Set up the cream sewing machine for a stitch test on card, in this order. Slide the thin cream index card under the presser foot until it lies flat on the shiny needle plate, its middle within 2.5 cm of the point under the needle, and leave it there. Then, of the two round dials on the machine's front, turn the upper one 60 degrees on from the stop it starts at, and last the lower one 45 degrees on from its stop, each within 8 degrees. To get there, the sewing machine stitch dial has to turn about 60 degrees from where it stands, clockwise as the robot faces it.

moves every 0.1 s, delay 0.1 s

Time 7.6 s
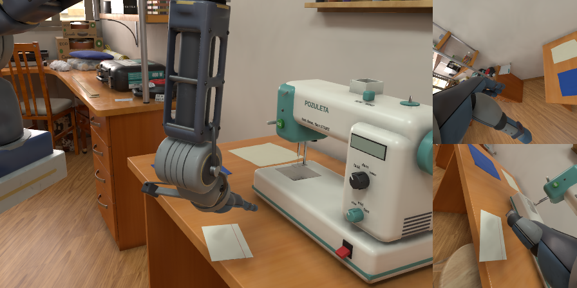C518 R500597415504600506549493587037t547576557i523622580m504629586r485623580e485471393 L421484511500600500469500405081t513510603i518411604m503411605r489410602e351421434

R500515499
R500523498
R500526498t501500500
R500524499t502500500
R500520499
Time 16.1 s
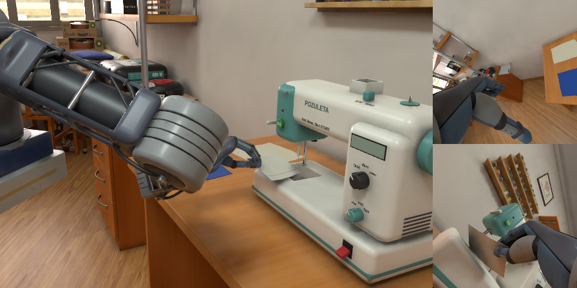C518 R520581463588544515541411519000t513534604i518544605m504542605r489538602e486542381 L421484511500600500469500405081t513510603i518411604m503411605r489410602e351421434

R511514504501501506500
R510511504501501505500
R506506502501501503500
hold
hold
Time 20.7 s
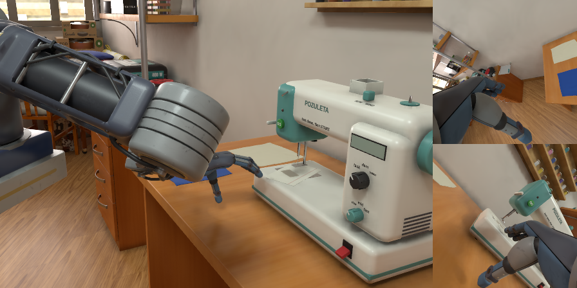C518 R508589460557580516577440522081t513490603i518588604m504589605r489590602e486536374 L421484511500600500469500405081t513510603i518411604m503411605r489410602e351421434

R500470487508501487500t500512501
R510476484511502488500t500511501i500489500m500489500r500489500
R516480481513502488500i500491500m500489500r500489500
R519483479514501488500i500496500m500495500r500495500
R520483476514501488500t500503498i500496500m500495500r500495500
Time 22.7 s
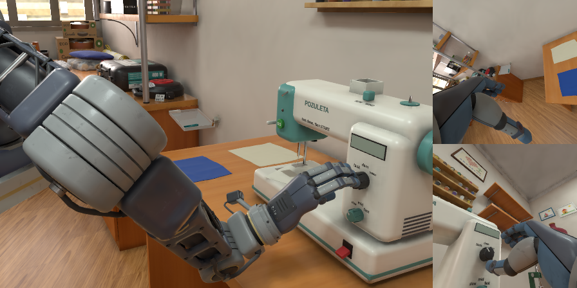C518 R545565400591500541520414454048t513509604i518570605m504569605r489570602e470531344 L421484511500600500469500405081t513510603i518411604m503411605r489410602e351421434

R501499501t500505500i500495500m500495500r500495500
R510500505
R520501509t500505500i500495500m500495500r500495500
R522500510t500504500i500495500m500495500r500495500
R517499507t500504500i500495500m500495500r500495500
R509499503t500504500i500495500m500495500r500494500
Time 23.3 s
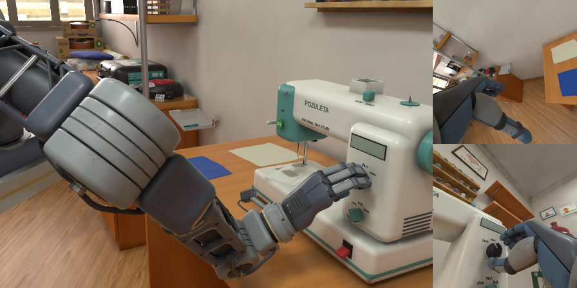C518 R553566404591500541520414454035t513515604i518563605m504563605r489563602e474532349 L421484511500600500469500405081t513510603i518411604m503411605r489410602e351421434

Rt500504500i500494500m500495500r500494500
R499499500t500504500i500494500m500495500r500494500
Rt500504500i500494500m500495500r500494500
Rt500504500i500499500m500495500r500494500
Rt500499500i500500499m500497500r500494500
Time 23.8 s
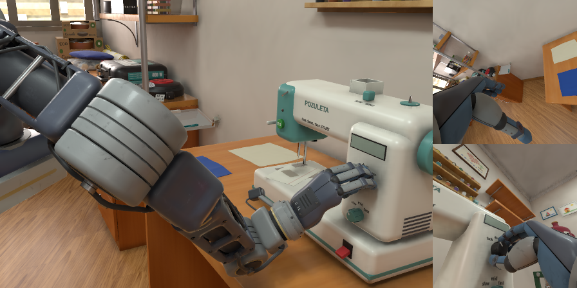C518 R554566405591500541520414454024t513520605i518557606m504556605r489554602e474532350 L421484511500600500469500405081t513510603i518411604m503411605r489410602e351421434

Rt500507498i500493498m500499499r500497500
Rt501515496i499488497m500497498
Rt501520494i499485496m500495497
Rm500494498
Rm500494498r500499500
R499499499501500501500
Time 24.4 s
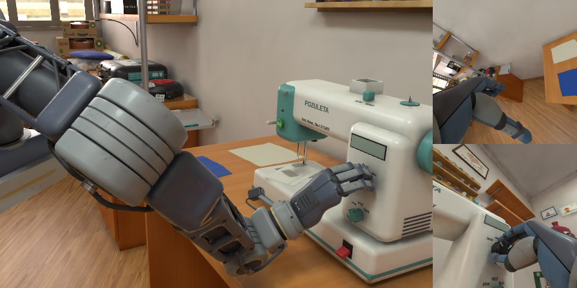C518 R554566405591500541521414454021t513523604i518556606m503555605r489550603e474532350 L421484511500600500469500405081t513510603i518411604m503411605r489410602e351421434

R499499499507500503500e501499501
R500499499513500505500e503497503
R500500499515500507500
R499500499516500508500
R499500499517500508500e500501500
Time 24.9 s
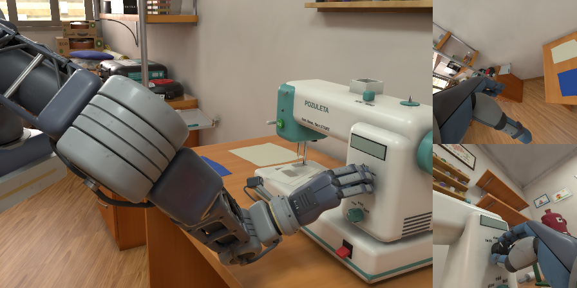C518 R554566405591500541529428437021t512523604i518556606m503555605r489549602e474532349 L421484511500600500469500405081t513510603i518411604m503411605r489410602e351421434

R500500499517500507500e503495502
R499500499516500507500
R499499499516500508500e501496500
R500499499517500508500e503492501
R499500499517501507500
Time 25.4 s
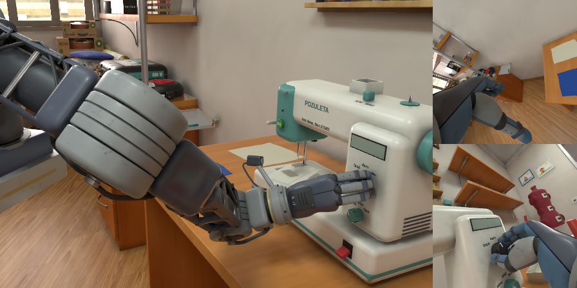C518 R554565405591500541537455418021t512522604i518556606m503555605r489549602e475529350 L421484511500600500469500405081t513510603i518411604m503411605r489410602e351421434

R499500500516501507500t503512497i499490497m500495498e500495498
R500500500516500508500t503514496i499489497m500494498e502489499
R499499500517500507500t503516496i499487497e503487500
R499499500517500507500t502518495i499486496m501493498e503486500
R500499500516500507500t501515496i499488496m501494498e503485500
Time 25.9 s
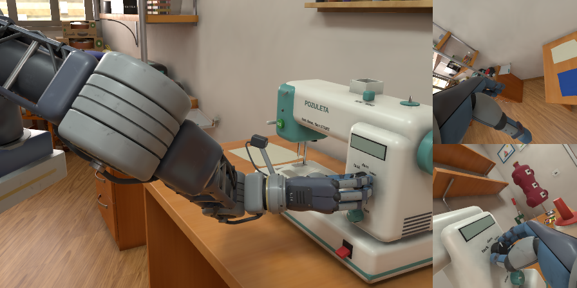C518 R554566405592500540540488409021t513522604i518556606m503555605r489549602e476524349 L421484511500600500469500405081t513510603i518411604m503411605r489410602e351421434

R499499500515500507500t502517495i499486496e502487500
R499499500510500504500t502518494m500493497
Rt503518494
hold
hold
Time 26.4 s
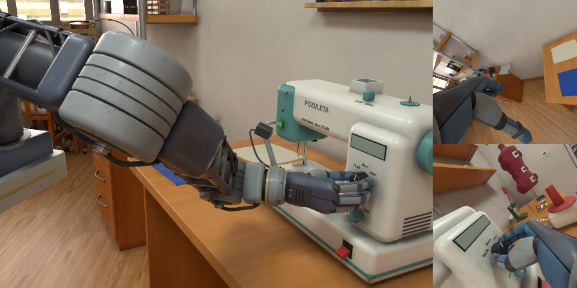C518 R554565405592500540540504409020t513523604i518556606m503555605r489549602e476521349 L421484511500600500469500405081t513510603i518411604m503411605r489410602e351421434

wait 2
Rt501509498i500493498m500497499
Rt499500500i500499500m500499500
Rt500498500i500502500m500502500r500502500
Rt500496500i500504500m500504500r500505500
Rt500491500i500510499m500510500r500511500
Rt500491500i500510499m500509500r500515500
Rt500495500i500505499m500506500
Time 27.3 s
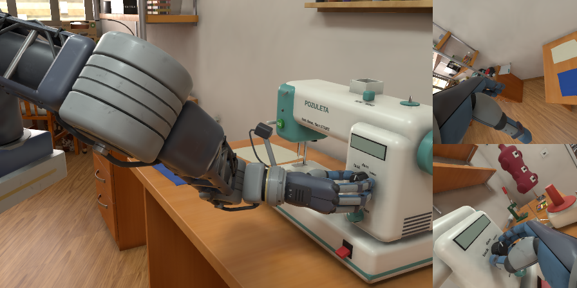C518 R554566405591500540540504409034t513516604i518564606m503562605r489556603e476521349 L421484511500600500469500405081t513510603i518411604m503411605r489410602e351421434

hold
Ri500498500
hold
hold
hold
R494500497499500500500e501493500
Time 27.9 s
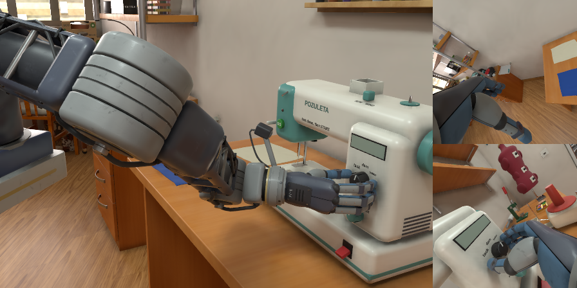C518 R554566405592500540540504409040t513513604i518565605m503566605r489566602e476521349 L421484511500600500469500405081t513510603i518411604m503411605r489410602e351421434

R485501493498500500500e502485500
R482502492495499499500e502487501
R487505493490499498500e502494502
R492508495486499498500e505498507
R495510497484498497500e506499508
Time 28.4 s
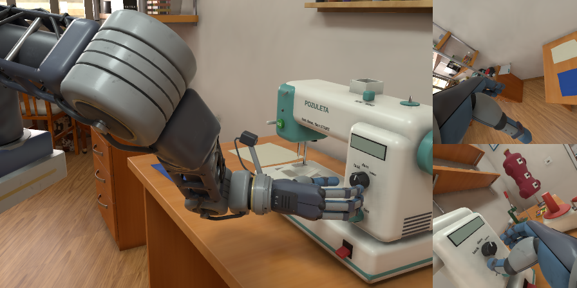C518 R548568402591504541541490410040t513513604i518565605m503566605r489566602e478516350 L421484511500600500469500405081t513510603i518411604m503411605r489410602e351421434

R496510498482498497500e506502509
R497511498482498497500
R498511499482498497500
R498510499482498497500
R499510499482498496500
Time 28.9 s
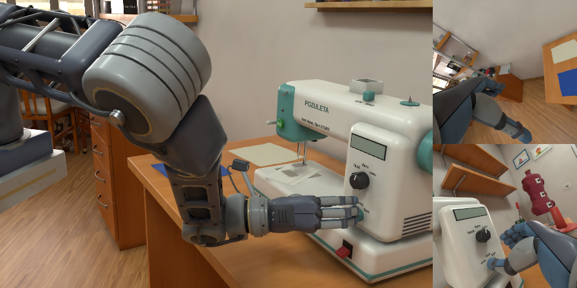C518 R546575401590513542544458420040t513513604i518565605m503566605r489566602e481517356 L421484511500600500469500405081t513510603i518411604m503411605r489410602e351421434

R499510499482498496500e505505509
R499510500483498497500e503506506
R499510500483499497500e503505506
R500507500486499498500
hold
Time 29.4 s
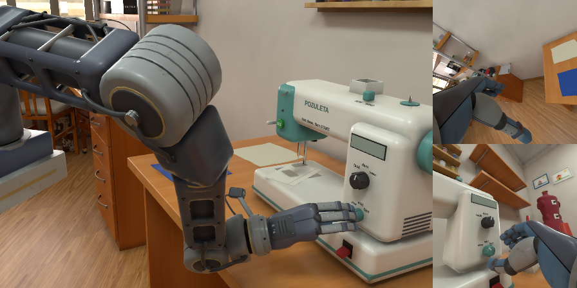C518 R546581401589521540543433439040t513513604i518565605m503566605r489566602e484520360 L421484511500600500469500405081t513510603i518411604m503411605r489410602e351422434

hold
R499499499
hold
R503499502500500499500t500505500i500495500m500495500r500494500
R511499506
R516499507i500495500m500495500r500494500
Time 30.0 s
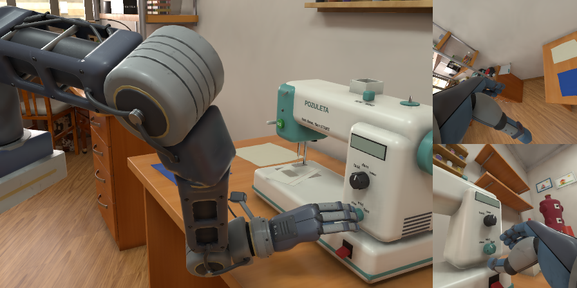C518 R549581403589521540542432440034t513516604i518562605m503563605r489562603e485520362 L421484511500600500469500405081t513510603i518411604m503411605r489410602e351422434

R515499506t500504500i500495500m500495500r500494500
R510499505t500504500i500495500m500495500r500494500
R504499502i500495500m500495500r500494500
Rt500504500i500495500m500494500r500494500
Rt500504500i500495500m500494500r500494500
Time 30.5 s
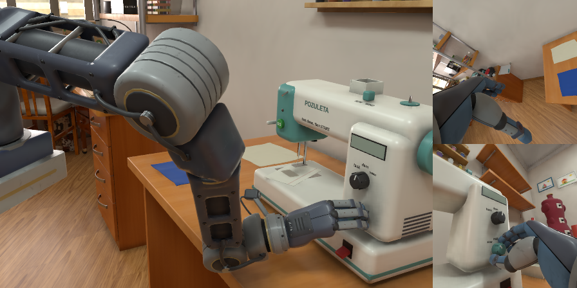C518 R554581405590521539542432440022t513521604i518556605m503555606r489553603e486521364 L421484511500600500469500405081t513510603i518411604m503411605r489410602e351422434

Rt500504500i500501500m500494500r500494500
Rt500504500i500501500m500499500r500494499
R500500500500500500500t500503499i500496499m500498499r500497499
Rt501510497i499491498m501496498
Rt501516494i499487496m501493497
Rt501518494i499487496
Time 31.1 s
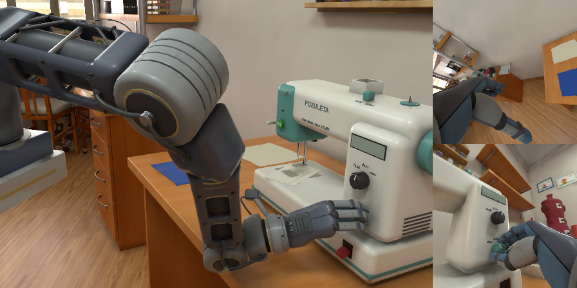C518 R554581405590520539542432440015t513525604i517554605m504552605r489546602e486521364 L421484511500600500469500405081t513510603i518411604m503411605r489410602e351422434

Rm500493497
Ri500487496
R499499500503500501500
R499499500510500504500
R500498500515500506500
R500498500516500507500
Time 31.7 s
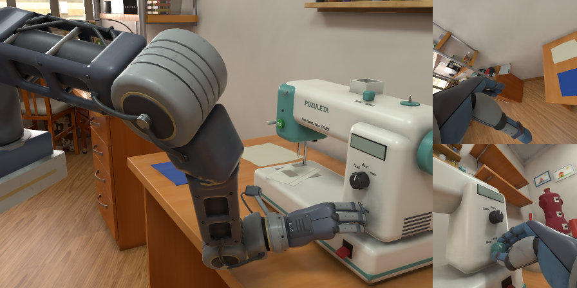C518 R554581405589520542545443432013t512526604i518553605m503550605r489546602e485521362 L421484511500600500469500405081t513510603i518411604m503411605r489410602e351422434

R500498500515499507500
R500499500515499507500
R500499500516500507500t505517494
R499499500516500507500
R499499500516499507500t508517494
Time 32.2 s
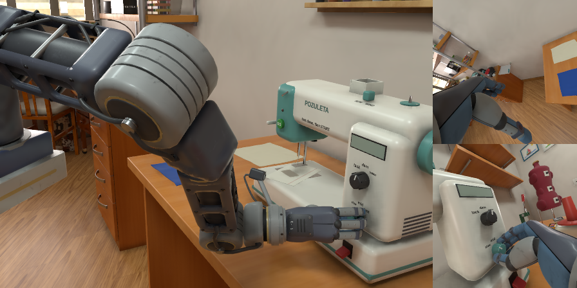C518 R554581405586518547551470419013t508526603i519552605m503551605r489546602e482519357 L421484511500600500469500405081t513510603i518411604m503411605r489410602e351422434

R500499499516499507500
R500499500516500507500e491499486
R499499500516500507500t509517494e493497489
R499499500516499507500e498491496
R500499500516499507500e501483499
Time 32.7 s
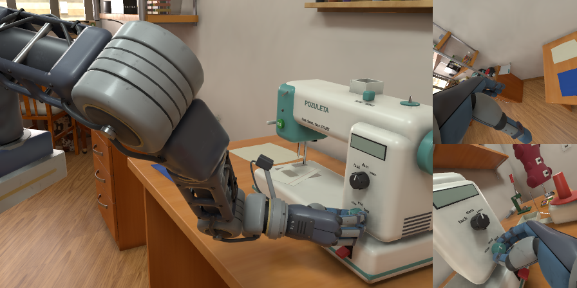C518 R554581405584514552553502415013t511526604i519553605m503550605r489546602e479518352 L421484511500600500469500405081t513510603i518411604m503411605r489410602e351421434

R500498500513500506500e501486500
hold
R500498500t507517494i498487496m500496499
hold
hold
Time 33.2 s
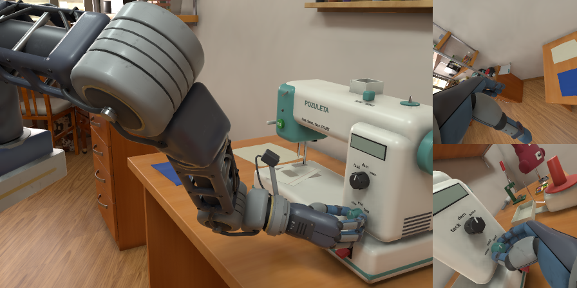C518 R554581405583513554552515416013t513526604i518553606m503550605r489546602e479515352 L421484511500600500469500405081t513510603i518411604m503411605r489410602e351421434

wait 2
Rt503509498i500493498m500499500
Rt500501500i500499500m501500500
Rt500498500i500502500m500502500r500502500
Rt500496500i500504500m500504500r500505500
R500498500t501490500i500510500m500509500r500512500
Rt501478500i500523499m500522499r500523501
Rt500478500i500530498m501530498r500527501
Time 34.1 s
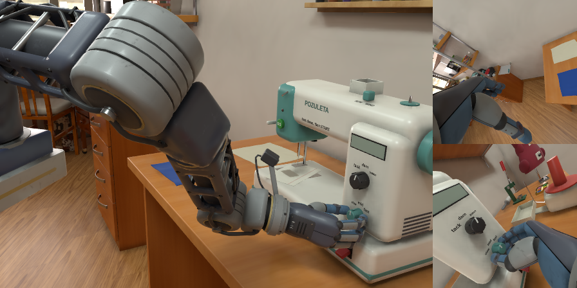C518 R553581405583513554552515416026t513519604i517558605m503556605r489554602e479515352 L421484511500600500469500405081t513510603i518411604m503411605r489410602e351421434

Rt500485500i500531497m501520500
Ri500526496m500508500r500511499
Ri501517496m500500501r500505499
Ri501507498r500503499
Ri501492502r500503499
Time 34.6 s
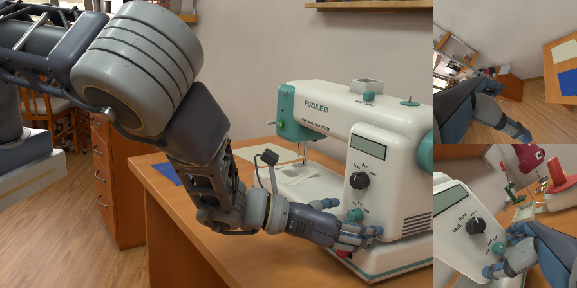C518 R553581405583513554552515416074t513500604i517594601m503579605r489579602e479514352 L421484511500600500469500405081t513510603i518411604m503411605r489410602e351421434

R494499497i500486504e502492502
R482497492499499499500i500487503e504483504
R473491487497499499500i500492502e503472505
R470482485495500498500r500499501e499472501
R469476486493500497500r500498501e498470502
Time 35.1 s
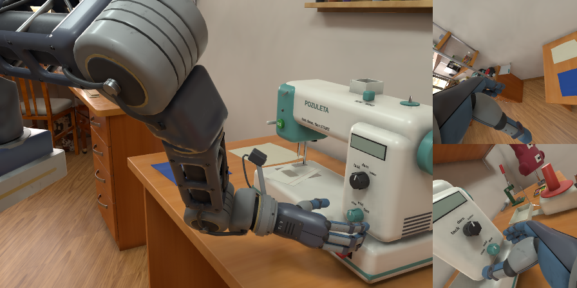C518 R545578401583513554553512416067t513500604i518579605m503579605r489581601e480505353 L421484511500600500469500405081t513510603i518411604m503411605r489410602e351422434

R469471486492500496500e498466504
R476476489494500497500e498473504
R488489495497500498500e498491500
Re499500498
hold
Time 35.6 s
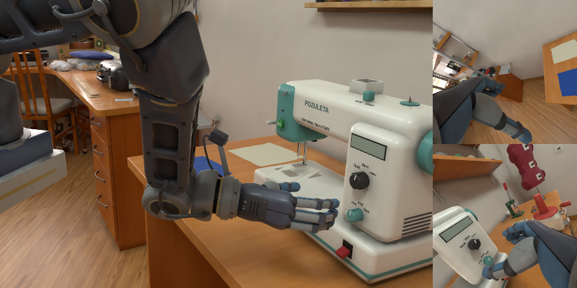C518 R534569396584515553553501415066t513500604i518578606m503579605r490579602e479494354 L421484511500600500469500405081t513510603i518411604m503411605r489410602e351421434

hold
hold
hold
hold
hold
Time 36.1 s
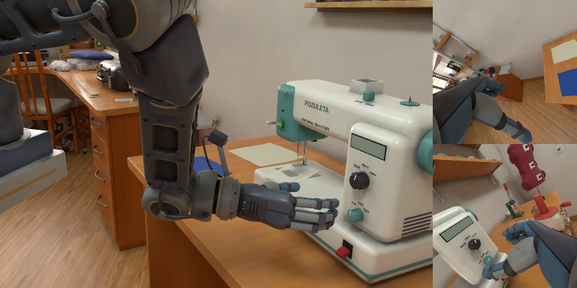C518 R534569396584515553553501415066t513500604i518578606m503579605r490579602e479495354 L421484511500600500469500405081t513510603i518411604m503411605r489410602e351421434

hold
hold
hold
hold
hold
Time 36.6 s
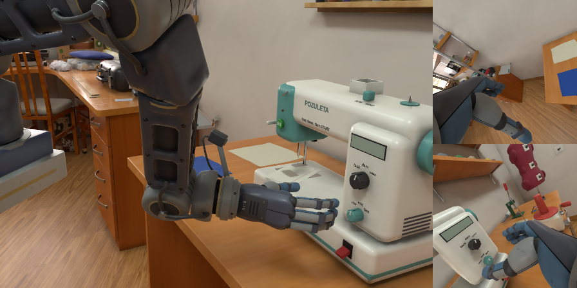C518 R534569396584515553553501415066t513500604i518578606m503579605r490579602e479495354 L421484511500600500469500405081t513510603i518411604m503411605r489410602e351421434

done
